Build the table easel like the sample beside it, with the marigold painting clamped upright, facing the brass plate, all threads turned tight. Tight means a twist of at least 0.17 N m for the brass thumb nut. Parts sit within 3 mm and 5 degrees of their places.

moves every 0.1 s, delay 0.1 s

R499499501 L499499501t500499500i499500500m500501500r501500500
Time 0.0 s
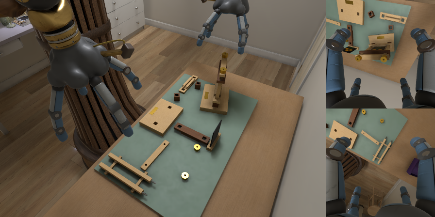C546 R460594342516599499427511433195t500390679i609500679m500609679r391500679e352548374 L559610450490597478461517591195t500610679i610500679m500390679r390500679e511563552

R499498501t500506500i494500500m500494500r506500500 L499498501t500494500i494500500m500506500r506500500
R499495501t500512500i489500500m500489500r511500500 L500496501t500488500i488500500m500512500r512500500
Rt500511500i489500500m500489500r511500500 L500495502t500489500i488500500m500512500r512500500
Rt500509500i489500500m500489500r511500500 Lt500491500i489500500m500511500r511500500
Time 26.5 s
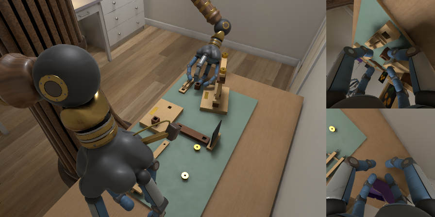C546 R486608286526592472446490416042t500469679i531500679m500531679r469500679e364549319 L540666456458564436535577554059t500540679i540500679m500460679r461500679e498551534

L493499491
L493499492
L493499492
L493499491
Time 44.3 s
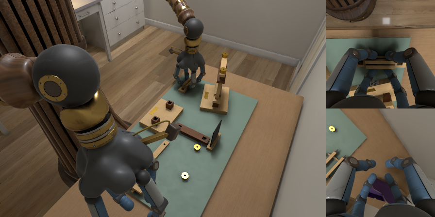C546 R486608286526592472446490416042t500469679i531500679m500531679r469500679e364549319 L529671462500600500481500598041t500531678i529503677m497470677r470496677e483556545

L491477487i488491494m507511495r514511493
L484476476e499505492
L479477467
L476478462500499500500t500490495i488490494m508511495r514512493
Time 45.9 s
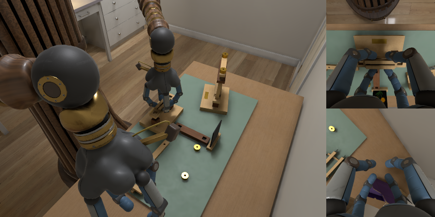C546 R486608286526592472446490416042t500469679i531500679m500531679r469500679e364549318 L496656407499600501480499598041t500531678i529502677m497470677r470497677e474570507

hold
hold
hold
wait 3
L500499502
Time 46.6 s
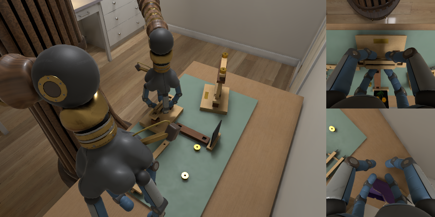C546 R486608286526592472446490416042t500469679i531500679m500531679r469500679e364549319 L496656406500600500479500598041t500531678i529502677m497470677r470497677e474570507

hold
hold
hold
L500501501
L500502501
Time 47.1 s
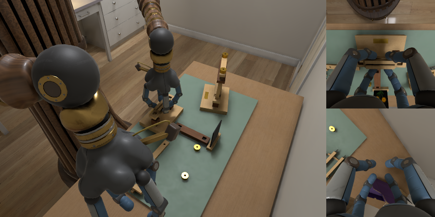C546 R486608286526592472446490416042t500469679i531500679m500531679r469500679e364549319 L497656406500600500479500598041t500531678i529502677m497470677r470497677e474570507

L499504502500499499500
L499505502
L500506502
L500506502499499500500
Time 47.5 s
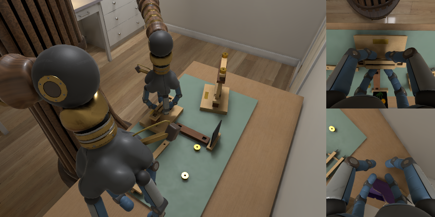C546 R486608286526592472446490416042t500469679i531500679m500531679r469500679e364549318 L497659406500600500479500598041t500531678i529502677m497470677r470497677e474570507

L499506502
L499505501t499493497i490496496m504509496r511504495
L500502501t500498499i497497499m503503499r504503499
Lt500501500i501500500m500499500r499500500
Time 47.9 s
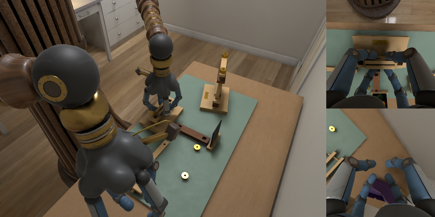C546 R486608286526592472446490416042t500469679i531500679m500531679r469500679e364549318 L497661406500600500478500597042t500531678i529503677m497469677r469496677e473571507

Lt500502500i502499500m500499500
Lt500502500i502499500m501498500r498501500
Lt500502500i503499500m501498500r498502500
Lt500506500i507498500m502493500r493502500
Lt500508501i510497501m502491501r491504501
Li508498501m502493501
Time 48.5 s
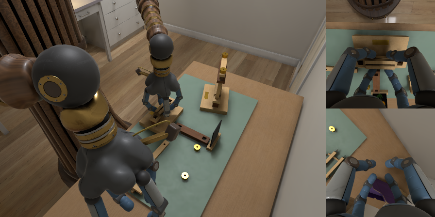C546 R486608286526592472446490416042t500469679i531500679m500531679r469500679e364549318 L497661406500600500478501597053t500537678i535502677m498464677r464497678e473571507

Li504499501r496502501
Lm501499501
hold
hold
R498503505500498500500t500502499i497500499m500497499r503500499 L499496502
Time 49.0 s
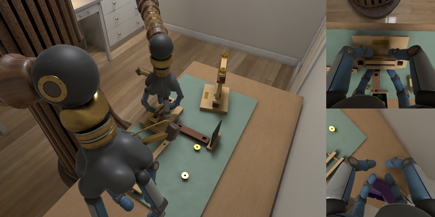C546 R486608286526592472446490416042t500469679i531500679m500531679r469500679e364549318 L497661406500600500478501597063t500541679i541500678m499459679r459499679e473571507

R496509511499496501500t500507497i490500496m500490496r510500496 L499491502
R493518519498492502500t500502499i496500498m500496498r504500498 L501484502
R491526527498487503500t500506498i491500496m500491496r509500496 L503478504500500499500
R489530531498485504500t500497502i505500502m500505502r495500502e490497501 L510475508499500498500
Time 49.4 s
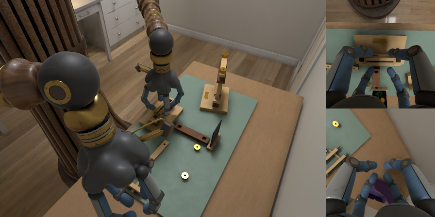C546 R483616293527593474458487410031t500474677i524500676m500524676r476500676e360550321 L497654407501600499478501597063t500541679i541500678m500459679r459499679e474570509

R489532532497484504500i505500503m500505503r495500503e492487488 L517474513498500497500
R489534533497484504500e496482481 L526473518498500496500
R488534533498484504500e499488486 L532473521498500495500
R488533533498484504500e501495494 L534473523498500495500
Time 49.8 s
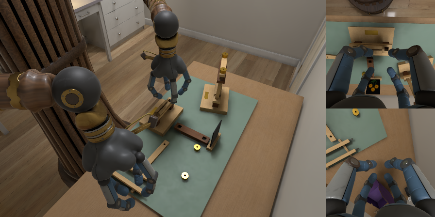C546 R478632307528593476482480404038t500471679i529500679m500528679r472500679e357545316 L508643414507600496478505597063t500541679i541500678m500459679r459499679e480567518

R488533532498484504500 L534473523497500494500
R489532531498485504500 L534473523497500494500
R490529529498486504500 L533473523497500494500
R491524525499488503500 L534473523497500494500
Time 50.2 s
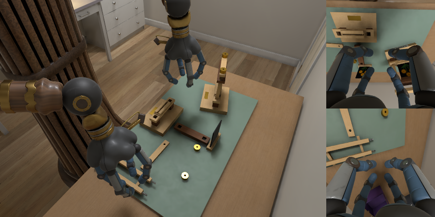C546 R474646321527594479506476403038t500471679i529500679m500529679r471500679e358545315 L524631424517598492479512597063t500541679i541500678m500459679r459499679e485561530

R493519519499491502500 L534473523498500494500
R496512513499494502500 L534473523498500494500
R497507508500496501500 L534473523497500494500
L533474522497500495500
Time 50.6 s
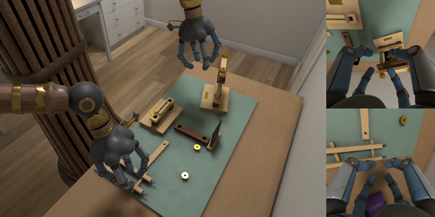C546 R472653327527594480517475405038t500471679i529500679m500529679r471500679e360545316 L539619434525596488480517596063t500541679i541500678m500459679r459499679e488555541

L529476520497500495500
R499499501 L525479517498500495500
L520484514498500496500
L513489509
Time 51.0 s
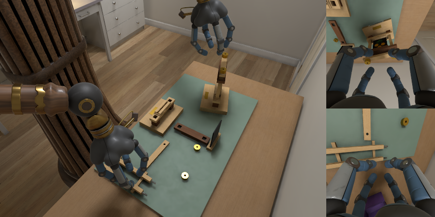C546 R471653327527594481517475405038t500471679i529500679m500529679r471500679e360545315 L551609441532594484482522596063t500541679i541500678m500459679r459499679e490550549

L507493506499500498500
hold
hold
L499499501
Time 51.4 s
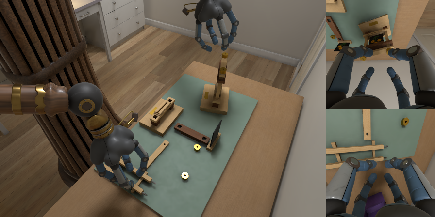C546 R471653327527594481517476405038t500471679i529500679m500529679r471500679e360545315 L553608442533593484482523596063t500541679i541500678m500459679r459499679e490549550

hold
hold
R500502501501500502500
R500506500503500505500
R501512499506500509500e525498490
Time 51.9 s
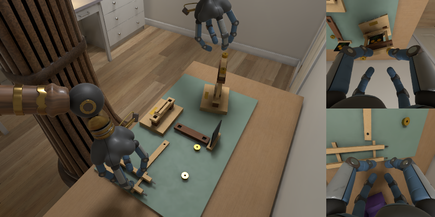C546 R471654327524596483518478404038t500471679i529500679m500529679r471500679e362546315 L553608443533593484482523596063t500541679i541500678m500459679r459499679e490549550

R501517497509500512500
R502519498510500513500
R502519499509500512500
R500517499507500509500
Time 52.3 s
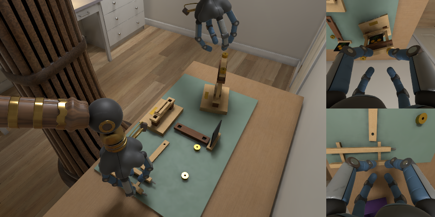C546 R472663326505600496520495402038t500471679i529500679m500529679r471500679e376546312 L553608442533593484482523596063t500541679i541500678m500459679r459499679e490549550

R500515500504500505500
R499513501502500502500 L498499501
R498511501
R499507500
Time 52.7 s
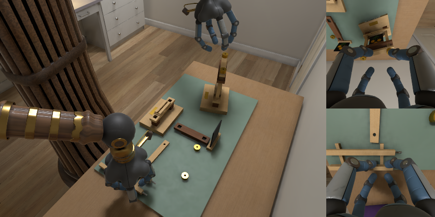C546 R471669326500600500520500402038t500471679i529500679m500529679r471500679e381548313 L553608442533593484482523596063t500541679i541500678m500459679r459499679e490549550

R500504500
R500502500
hold
hold
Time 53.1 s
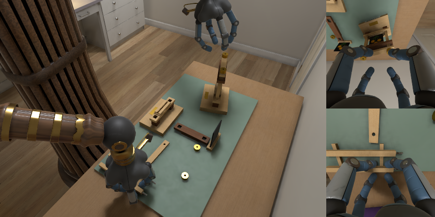C546 R472671326500600500520500402038t500471679i529500679m500529679r471500679e382548314 L553608442533593484482523596063t500541679i541500678m500459679r459499679e490549550

Rt500503500i497500500m500497500r503500500
Rt500505500i495500500m500495500r505500500
Rt500505500i495500500m500495500r505500500
Rt500505500i494500500m500494500r506500500
Rt500505500i494500500m500494500r506500500
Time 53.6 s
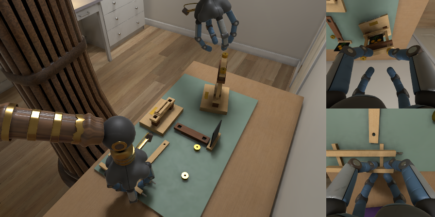C546 R472671326500600500520500402028t500476679i524500679m500524679r476500679e382548314 L553608442533593484482523596063t500541679i541500678m500459679r459499679e490549550

Rt500505500i494500500m500494500r506500500
Rt500501500i498500499m500497499r502500499
Rt500506496i490501494m501490494r510499494
Rt500512492i482501488m501481488r519499488
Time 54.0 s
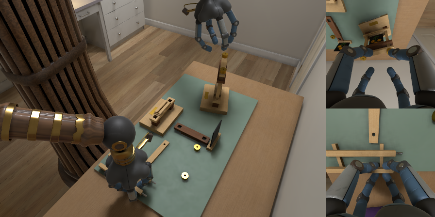C546 R472671326500600500520500402022t500479679i520499679m499520679r480501679e382548314 L553608442533593484482523596063t500541679i541500678m500459679r459499679e490549550

Rt500516490i477501486m502477486r523498486
Rt500514492i481504488m504481488r520495488
Ri485508491m506484490r517492490
Ri487511493r517490490
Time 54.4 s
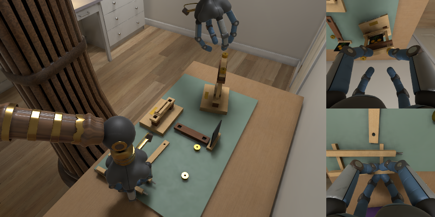C546 R472671326500600500520500402014t500482676i514494675m496516676r484505676e382548314 L553608442533593484482523596063t500541679i541500678m500459679r459499679e490549550

Ri487512493m507484491r517489490
Ri487513493r517488490
R499498501
R499493501i487514492m508484490r517486489
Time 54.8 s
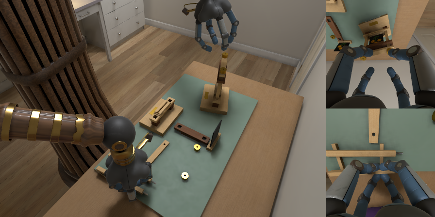C546 R472671326500600500520500402014t500482677i514494675m497516676r484505676e381548314 L553608442533593484482523596063t500541679i541500678m500459679r459499679e490549550

R499487502e500494493
R501481507500498497500i487516492m508483490r517484489
R504476515502495493500
R507475526503491487500
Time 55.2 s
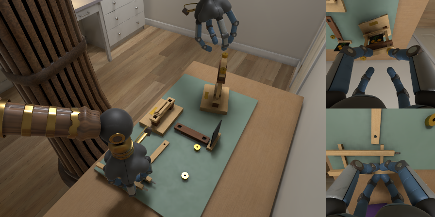C546 R473663330506600501524500403014t500482677i514495675m497516676r484504676e377545311 L553608442533593484482523596063t500541679i541500678m500459679r459499679e490549550

R510475535504488483500t499512493i487517492m510484490r517484489
R511475538505487481500
R512475539505486480500e478492498
R513476539505486480500
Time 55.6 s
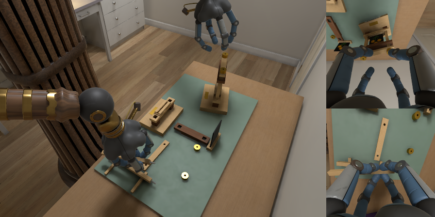C546 R479652346531594511542497409014t500482677i514495676m497516676r484504676e365543311 L553608442533593484482523596063t500541679i541500678m500459679r459499679e490549550

R513476539506486480500
R513476539506486480500t499513493i486517491m511483490
R512476539505487480500
R512476539505487480500t499513493m512483490
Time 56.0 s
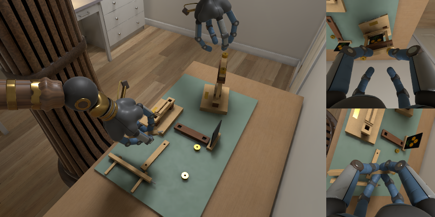C546 R485641364554580527558488419014t500482677i514495676m497516677r484505676e359541311 L553608442533593484482523596063t500541679i541500678m500459679r459499679e490549550

R512476539505486480500t499512492m512483489
R513477538505486480500t499512492
R513478538506486480500t499512492m512483489
R513478538506486480500t499512493m513483489
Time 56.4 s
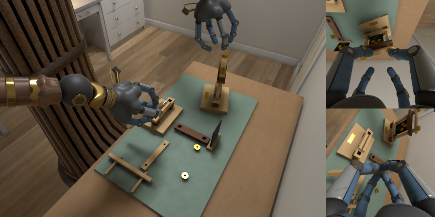C546 R491630381567559545568475431014t500482676i514495676m497516676r484505676e364537306 L553608442533593484482523596063t500541679i541500678m500459679r459499679e490549550

R514477538505486480500t499512493
R514477538504486480500t498512493
R514477539505486480500t498512493
R514477539505486480500t498512493m513483489
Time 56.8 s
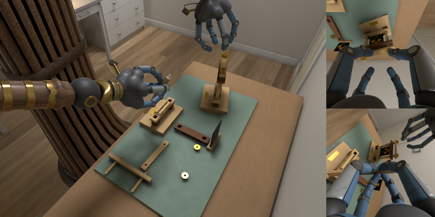C546 R498619399570534563572459443014t500482676i514495676m497516676r484505676e381535302 L553608442533593484482523596063t500541679i541500678m500459679r459499679e490549550

R514478538505486480500t498512493m514483489
R512487534505486480500t498513493e546509509
R510499527505487481500t498513493
R506513515504489484500t498513493
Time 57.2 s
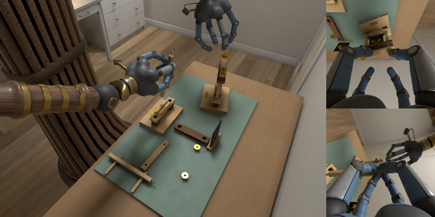C546 R503613414561509579568442455014t500482677i515495676m498516677r484505676e401539305 L553608442533593484482523596063t500541679i541500678m500459679r459499679e490549550

R501521505503491488500t498513492
R499515500502495493500t498513492
R499505500t498513492
Rt498513492
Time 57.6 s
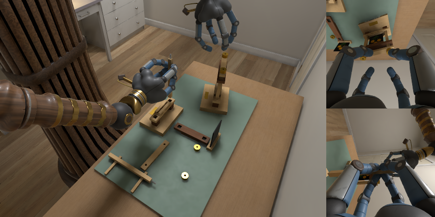C546 R503618415554500584564436458014t500483677i515495676m498516677r484505676e409543311 L553608442533593484482523596063t500541679i541500678m500459679r459499679e490549550

Rt498513492
Rt498513492
Rt498513492
Rt498513492
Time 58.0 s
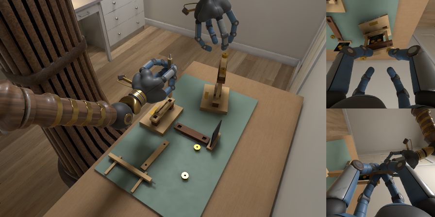C546 R503618416555500584564436458014t500483677i515495676m498516677r484505676e409543311 L553608442533593484482523596063t500541679i541500678m500459679r459499679e490549550

R499499499t498513492
R499499499t498513492
Rt498513492
Rt498513492
Rt498513492m514482488
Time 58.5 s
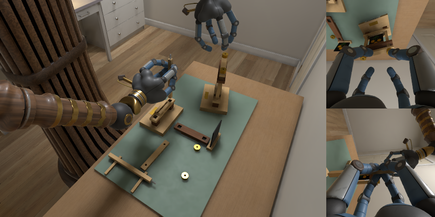C546 R503618415555500584564436458014t500483677i515495676m498516677r484505676e409543311 L553608442533593484482523596063t500541679i541500678m500459679r459499679e490549550

R499501500t498513492
R499502501t497513492
R499504502500501500500t497513492
R498507502t497513492
R498509502499501500500t497513492
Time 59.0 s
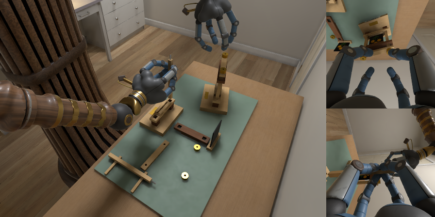C546 R503620416555500583564436458014t500483677i515495676m498516677r484505676e409544312 L553608442533593484482523596063t500541679i541500678m500459679r459499679e490549550

R498509502499501500500t497513492
R498510502500501500500t497513492
R499510501t497513492
R499510500t497513492
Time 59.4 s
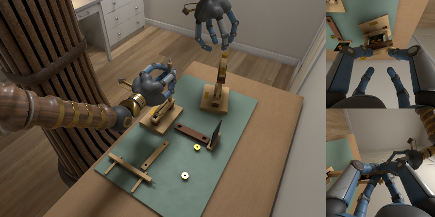C546 R503625416556500583563436457014t500483677i515495676m498516677r484505676e409547315 L553608442533593484482523596063t500541679i541500678m500459679r459499679e490549550

R499510499t497513492
R499511500t497513492
R499510501t497513492
R499510501t497513492
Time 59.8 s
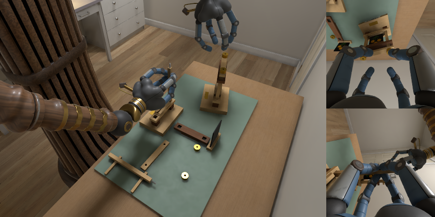C546 R503630416556500583563436457014t500483677i515495676m498516677r484505676e410550318 L553608442533593484482523596063t500541679i541500678m500459679r459499679e490549550

R499510500t497513492
R499510501t497513492
R499510500t497513492
R499510500t497513492
